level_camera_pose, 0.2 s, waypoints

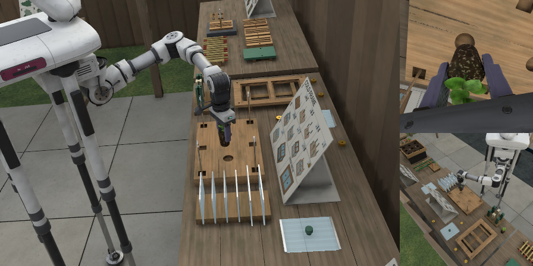R -13 910 1299, 1 100 0, -47 1 88, 41. Base. Camera 1058, -6 56 82, 99 11 0
R497728575501600500453501588041 B500500500

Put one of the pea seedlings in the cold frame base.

R497729575501600500453501588037
